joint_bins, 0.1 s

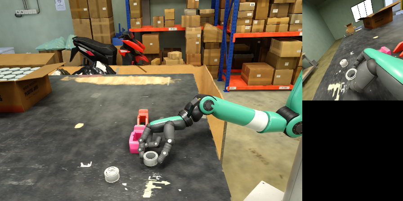R joints 36 6 106 19 -53 46, 673 -285 38, 73 34 -59, 42 -91 0, 27, tips 21 24 153, 22 89 155, 8 55 81. Camera 1040 174 508, -58 -70 -42, -76 65 -4

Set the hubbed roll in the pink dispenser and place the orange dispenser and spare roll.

132 135 125 131 123 125 26 128 128 128 128 128 128 128 128 128
